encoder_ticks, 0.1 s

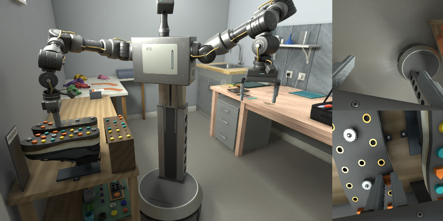R joints 104 32 -121 80 -69 16 7, 598 -329 201, 0 0 -100, 76 65 0, 12. L joints -12 122 5 120 -66 23 130, 366 516 328, 0 0 -100, 0 -100 0, 110. Torso joints 802. Base. Camera 1236 421 569, -89 -31 -34, -33 95 -1
3237,2415,669,2962,1265,2228,2126,12,1914,3439,2108,3412,1295,2309,3524,110,802,0,0,2048

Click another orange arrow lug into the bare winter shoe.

3213,2411,666,2945,1281,2219,2119,0,1905,3443,2113,3409,1298,2311,3525,110,802,0,0,2048
